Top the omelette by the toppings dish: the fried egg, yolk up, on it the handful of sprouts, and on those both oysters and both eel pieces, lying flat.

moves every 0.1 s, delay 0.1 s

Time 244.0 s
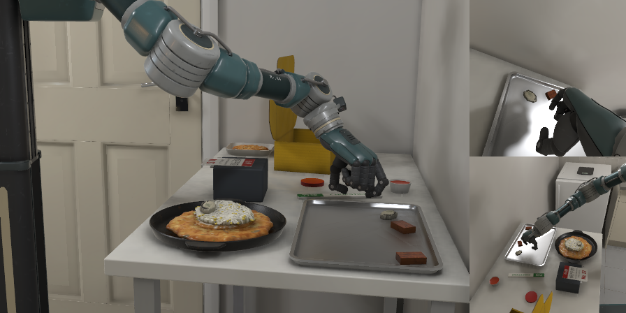C512 R565583539499600500580501440023t517520607i517573608m507543574r490541566l479539559e480515499

R530500505500502499500
R517500502
hold
R500500501
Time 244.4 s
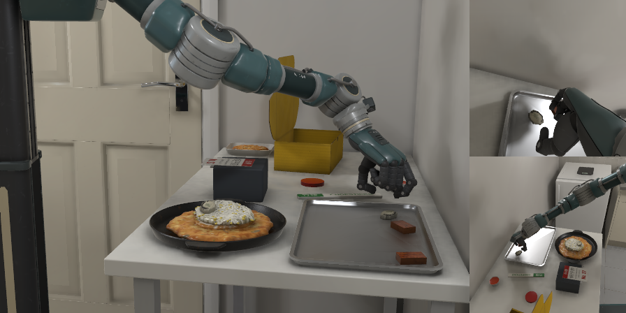C512 R576584540499600500578501437023t517520607i517573608m507543574r490541566l479539559e488513512

R499499501
hold
R500503502
R502509503
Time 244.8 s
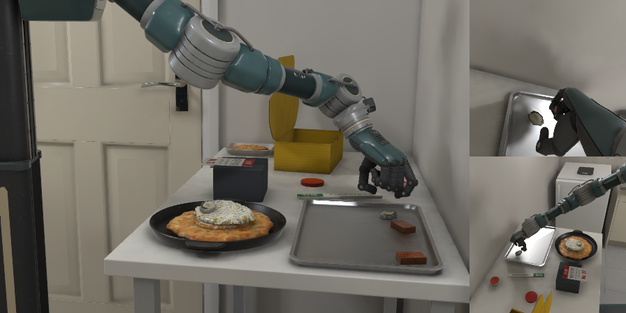C512 R577584540500600500578500437023t517520607i517573608m507543574r490541566l479539559e488513512

R504516505
R504521506499500499500
R503520505
R501516502
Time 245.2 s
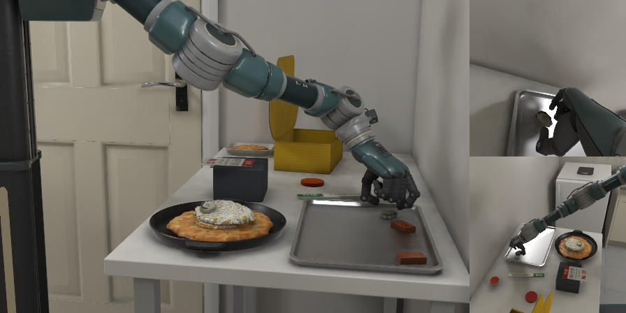C512 R578591542500600499578500437023t517520607i517573608m507543574r490541566l479539559e489514519

R499509501
R498504500
hold
Rt499500500
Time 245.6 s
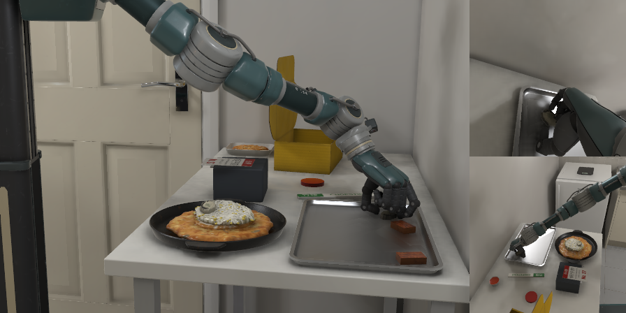C512 R579595542500600499578499437023t517520607i517573608m507543574r490541566l479539559e489515523

Rt500505500i500495500
hold
Ri500495500
Rt500503500i500495500
hold
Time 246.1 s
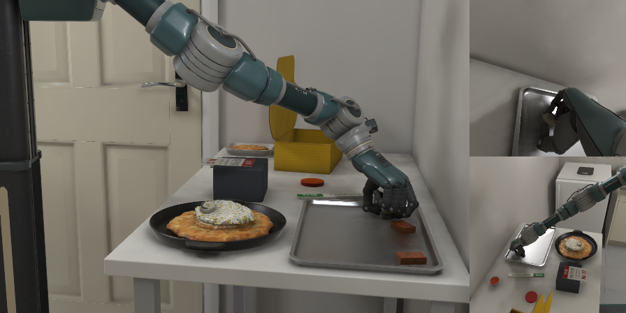C512 R579595542501600499578499437016t517525607i517568608m507543574r490541566l479539559e489515523

Rt500502500
Rt500502500i500499500
Rt500501500
Rt500501499i500497499m500500499r500500498l500500499
Rm500500497r500500497l501500498
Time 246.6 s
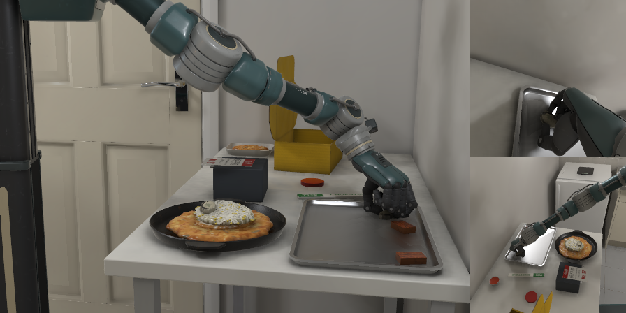C512 R579595542500600499578499437012t517527607i517565608m507543574r490541566l479539559e489515523

Rt500501499i500496499l501500497
Rm500500497r500500497
Rt500501500i500498500m500500497l500501498
Rt500502500i500498500r500501498
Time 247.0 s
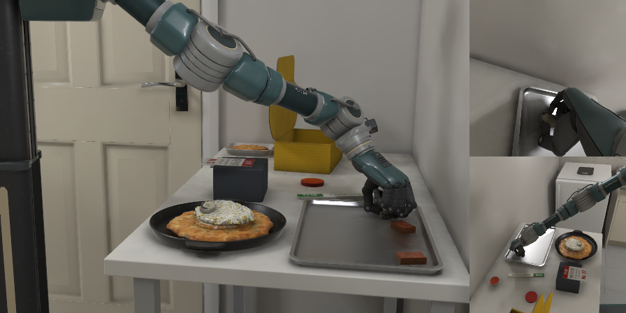C512 R579595542500600499578499437010t517528606i518562607m507543571r490541563l479539557e489515523

Rl500501499
R499498501t500501500
R499495501m500500501r500500501l500500501
R499490501m500500502
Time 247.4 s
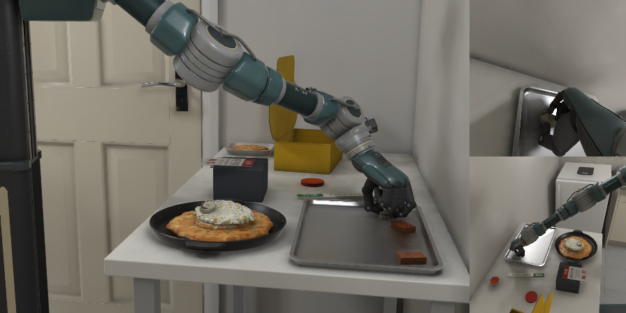C512 R579595542500600499578499437008t517529606i518562608m507543569r490541561l479540555e489515523

R499484500i500499500r500499502l500499502
R497475500500499500500m500500502
R494464500500498500500
R483463497500496500500m500500502r500500501e494492462
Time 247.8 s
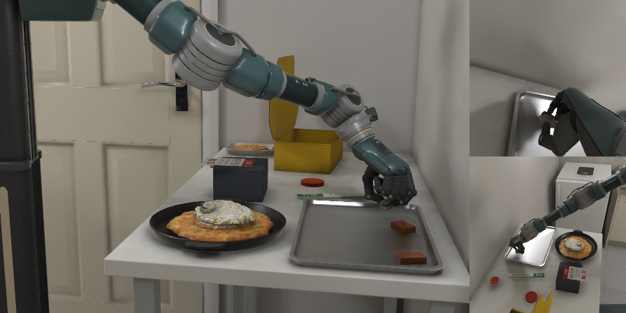C512 R578587542501600499578499438008t517529606i518562608m507543571r491540563l478539557e489514518

R465473492500493500500l500500501e484496451
R451487488500490501500e474499447
R445496487500489501500e469500449
R444499487500489501500e467498453
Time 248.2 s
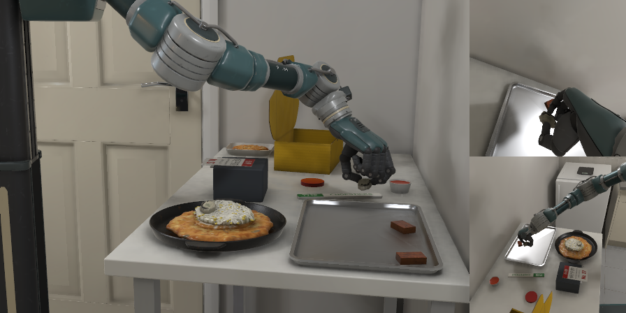C512 R564577538501600499585499447008t517529606i518562608m507543572r491541564l478539558e483512500

R444501487500489501500r500500501e466495456
R445501487501489501500e466490459
R444501487501489501500e467487461
R444501487500489501500e467484464
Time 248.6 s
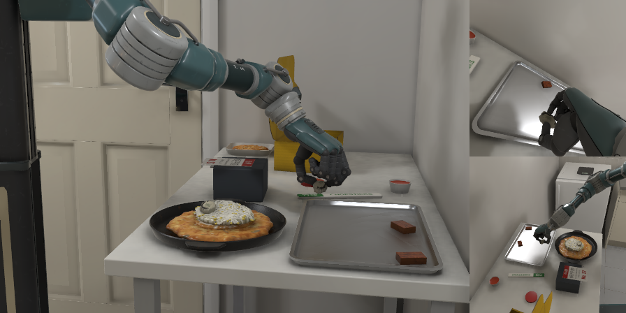C512 R542577533501600500592499461008t517529606i518562608m507543572r491540565l478539558e469510481

R445501487500489501500e468482467
R445500487500489501500e468479469
R445500487500490500500e469477471
R451506488500492500500
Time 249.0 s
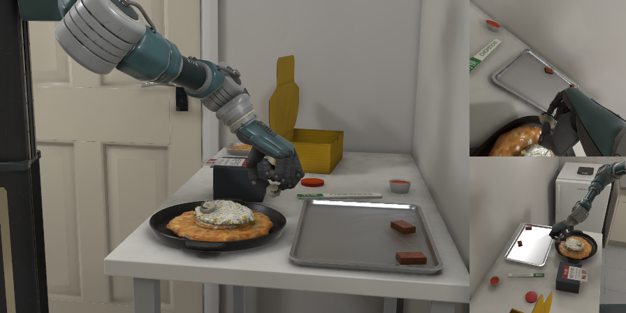C512 R519577527501600499597499476008t517529606i518562608m507543572r491541565l478539558e455503467

R460515491
R474521494
R488520498
R497515500
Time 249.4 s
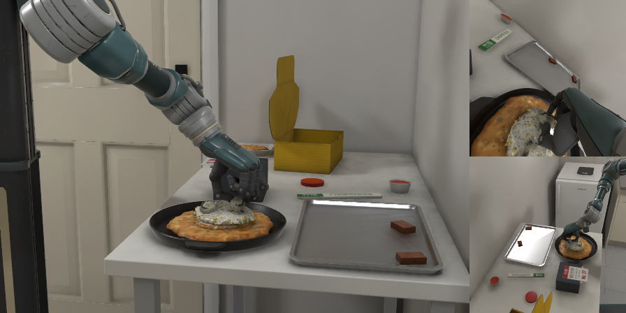C512 R505584523501600500598499481008t517529606i518562608m507543572r491541565l478539558e446499461

hold
R499501501
hold
hold
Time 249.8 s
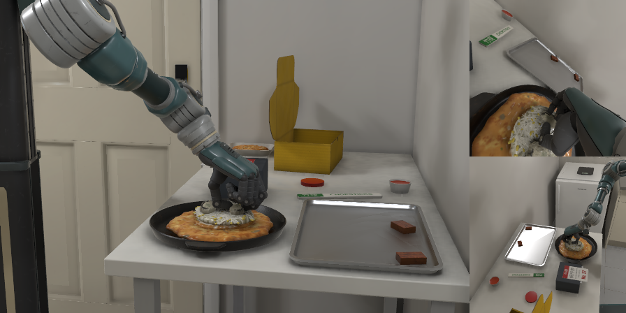C512 R505586524500600500598499481008t517529606i518562608m507543572r491541565l478539558e446501462

R501500501500499500500t500499500i500499500m500501501
R502499500t500498500i499503500l501500501
R502495500500500500500t500496500i499506500m499500502r500500501
R502489500t501499500i500504499
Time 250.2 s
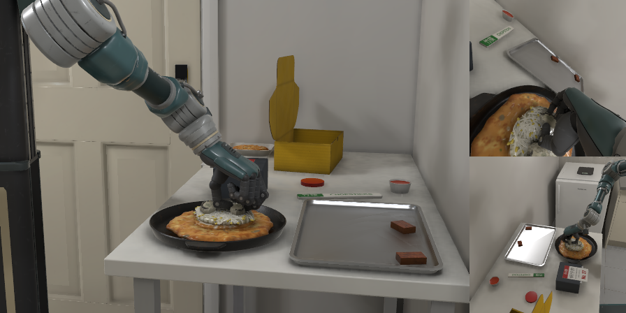C512 R505586523500600500598500481011t517528606i518563608m507544573r491541565l479539559e446501462

R506483501t500495500i499507499
R513481501500499500500
R530487499500495500500i499504500
R545495498500491500500
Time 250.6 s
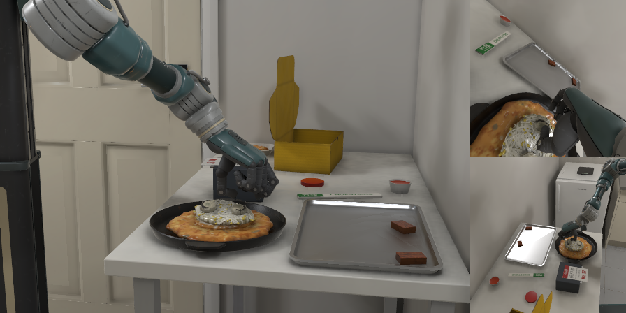C512 R509580523500600500598500482019t517523606i517571607m506543574r491541566l479539559e447498461

R554500498500488500500e522498508
R556502499500486500500e525499510
R557503498500486499500e527500513
R556504498500486499500
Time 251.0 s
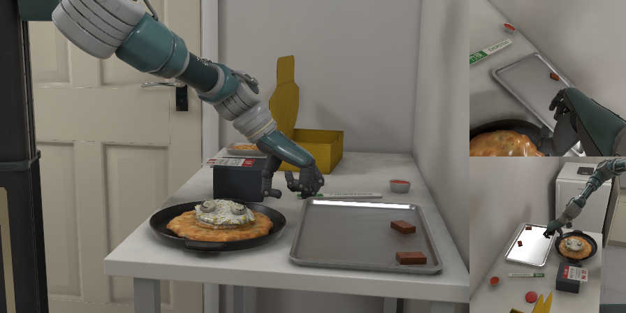C512 R532580522500600500600500500020t517522606i517571607m506543574r491541566l479539559e456498464

R555504498500485500500
R555504498500485500500
R556503497500485499500
R556503497500486499500
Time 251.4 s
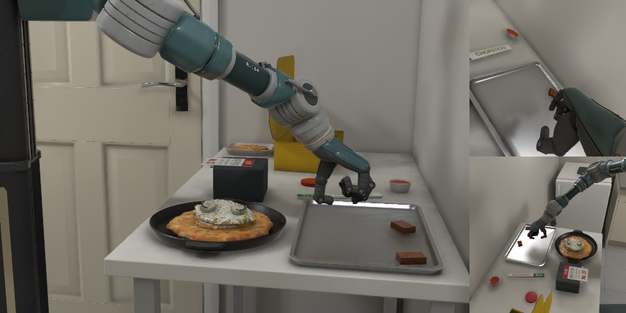C512 R556582521499600500598501521020t517522606i517571607m506543574r491541566l479539559e468498472

R553502497499488499500
R548501498499491499500
R535500499
R523500500
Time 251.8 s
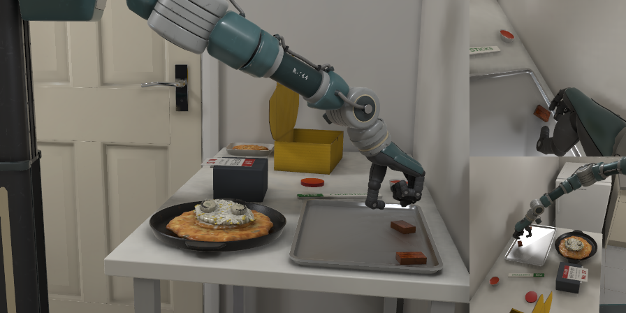C512 R578583519500600500593500536020t517522606i517571607m506543574r491541566l479539559e484497486

R510500499
R502500500
hold
hold
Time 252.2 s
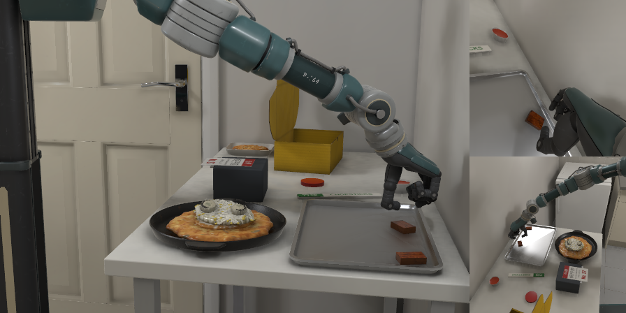C512 R582584519500600500593500536020t517522606i517571607m506543574r491541566l479539559e488499493

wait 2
R497498502
hold
R497498501
hold
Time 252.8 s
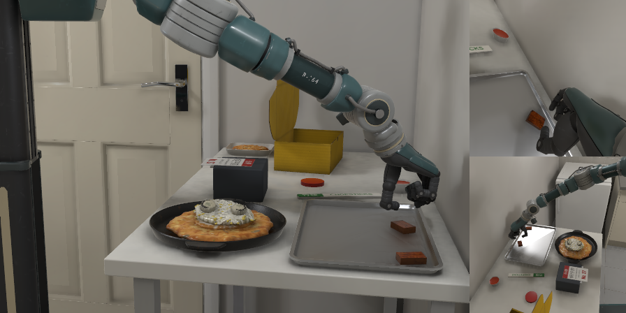C512 R582584519500600500593500536020t517522606i517571607m506543574r491541566l479539559e488499492

hold
hold
R497504504
R496510505500499500500
R495517506
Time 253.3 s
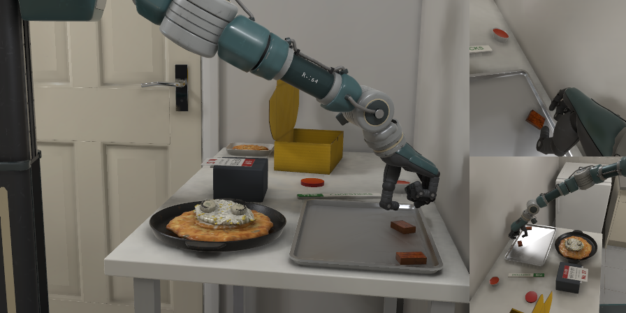C512 R582584519500600500593500536020t517522606i517571607m506543574r491541566l479539559e487499492

R495518505
R496516504
R497511501
R494505500
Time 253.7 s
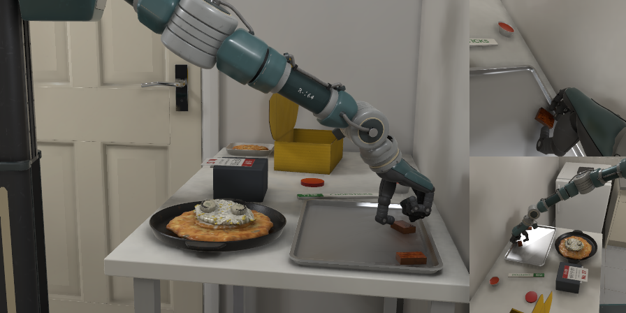C512 R580592521500600500593500537020t517522606i517571607m506543574r491541566l479539559e487504497

R490501498
R487498496e496495487
R487497496
R491495498
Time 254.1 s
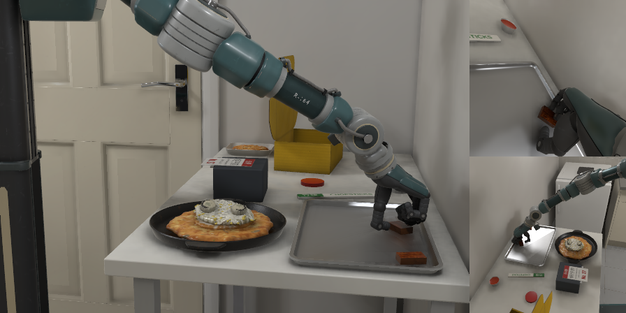C512 R578594520500600500593500536020t517522606i517572607m506543574r491541566l479539559e486504494

R495494501
R499489502
R500486503
R500489502
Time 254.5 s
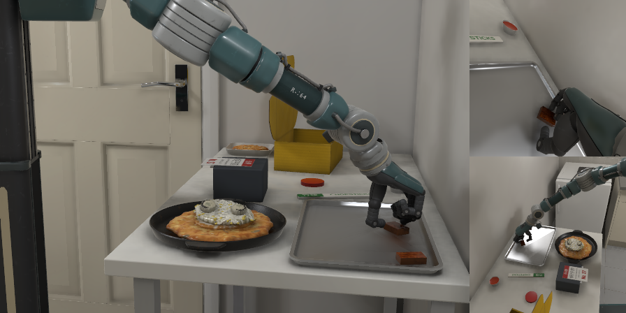C512 R576591519500600500593500536020t517522606i517572607m506543574r491541566l479539559e485502491

hold
hold
R500505501500498500500
R502512501500497500500
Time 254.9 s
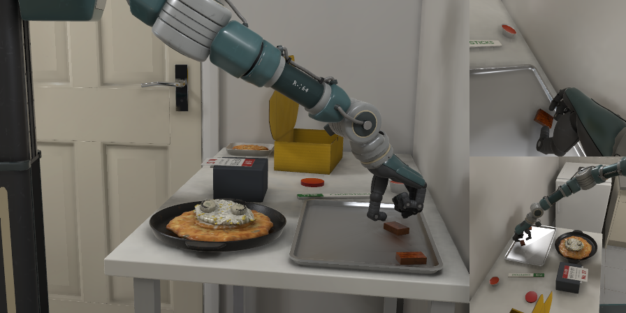C512 R576589519500600500593500536020t517522606i517572607m506543574r491541566l479539559e485500490

R501514501
R499511501500499500500
R498506501
hold
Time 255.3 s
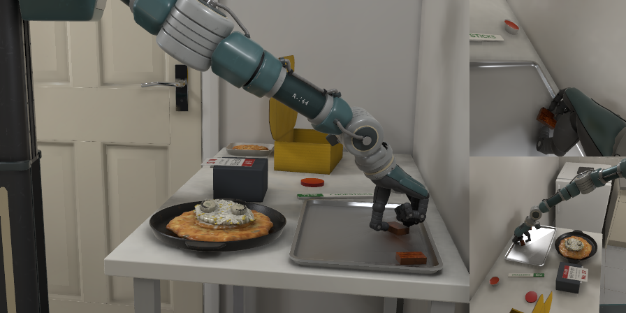C512 R577594519500600500592500539020t517522606i517572607m506543574r491541566l479539559e486505495

hold
Rt500503500i500498501
Rt500505500i500496501
Ri500496500
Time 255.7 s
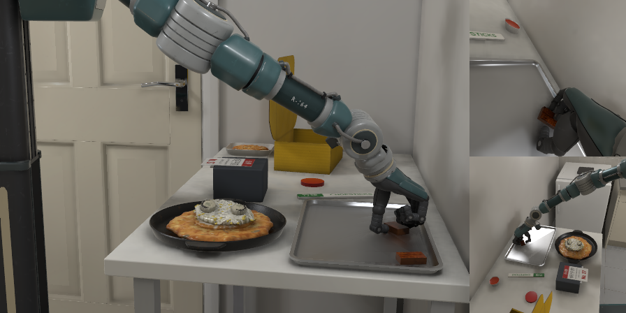C512 R577595519500600500592500539019t517523606i517570607m506543574r491541566l479539559e486505496

Ri500495500
Rt500502500i500496500
hold
Rt500502500
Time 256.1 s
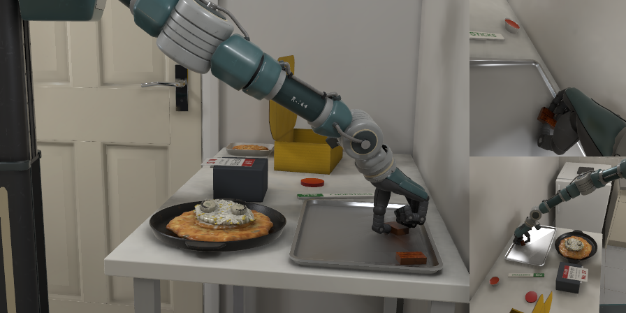C512 R577595519500600500592500539012t517527606i517566607m506543574r491541566l479539559e486505496

Rt500499500i500499500
Rt500500499i500497499m501501498r499500498l500500499
Rt500501499m501500497r499500497l500500498
Rm500500497l500500497
Ri500498500m500500497r500500497
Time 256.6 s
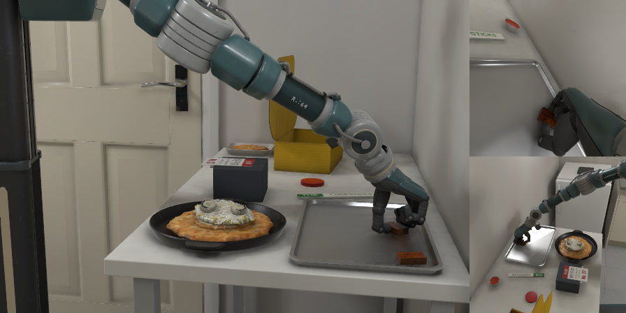C512 R577595519500600500592500539011t517528606i518564607m507544572r490541564l479539558e486505496

Rm500500497l500501498
Ri500498500r500501498
R498496501t500501500
R498493501
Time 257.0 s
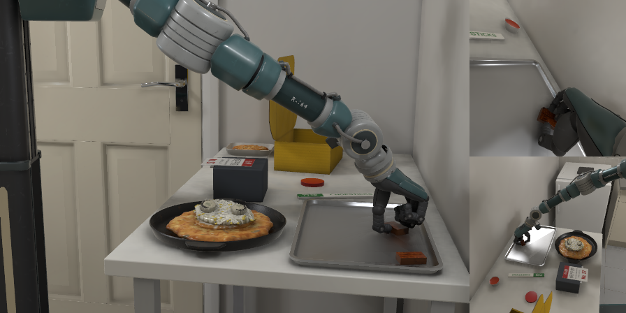C512 R577595519500600500592500539009t517529606i518563607m507543569r490541561l478540555e486505496

R498486501t501502500i500498500
R498478501
R494466501500501500500
R487460501500504500500
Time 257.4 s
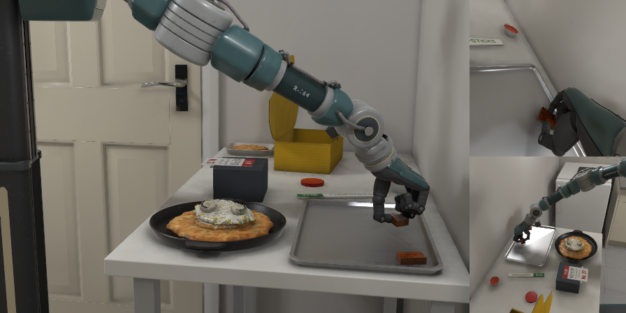C512 R577589519500600500592500539008t518530606i518562608m507543569r490541561l478540555e485502492

R470468500500507500500m500500501r500500501l501499501
R453482499500510500500m500500502e469489461
R443492499500513500500r500499502l500499502
R441497500501514500500m500500502
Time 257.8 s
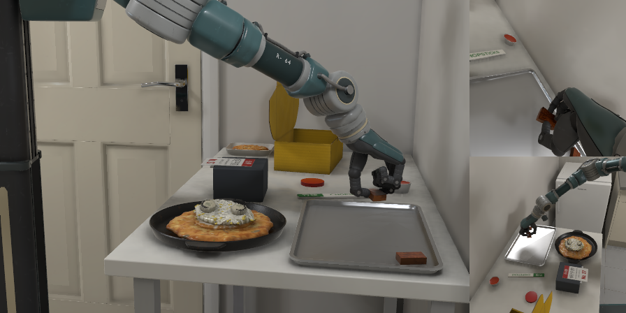C512 R564577518500600499596500529007t518530606i518562608m507543570r490541562l479539556e477493477

R441499501501513500500r500500502
R441500500500513501500i500499500m500500502
R442499500500513501500l501500501
R442499500500513500500r500500501
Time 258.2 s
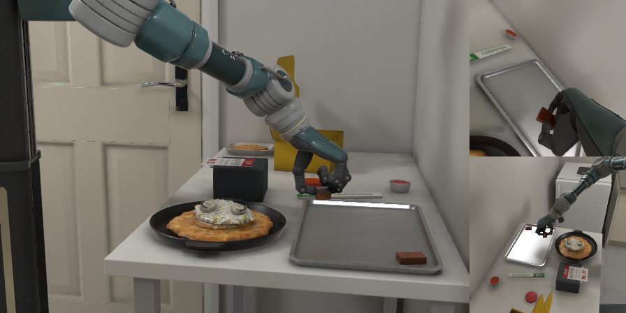C512 R539577518500600500600500510007t518530606i518562608m507543572r490541564l478539558e461494465

R441500499500513500500
R441500499500513500500e476490487
R441500499500513500500
R443501499500512500500
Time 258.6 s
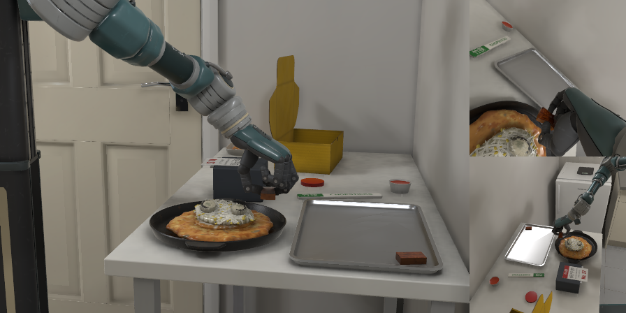C512 R516577517501600500600499491007t518531606i518562608m507543572r490541565l479539558e449491459

R450509499500508501500
R460518500500504501500
R476522500
R490520501
